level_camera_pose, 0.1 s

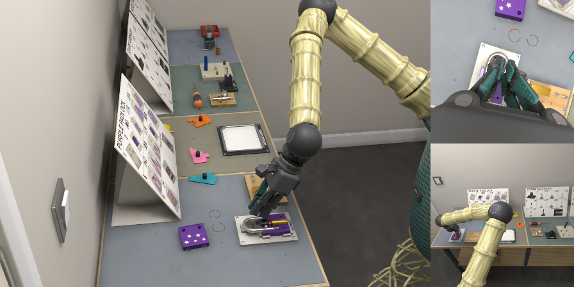R 113 860 961, -43 90 -6, -13 0 99, 9. Base. Camera 930, 0 56 83, 100 1 0
R528715490457590494487500599009 B500500500

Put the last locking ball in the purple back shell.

R528716491457590495488500599006
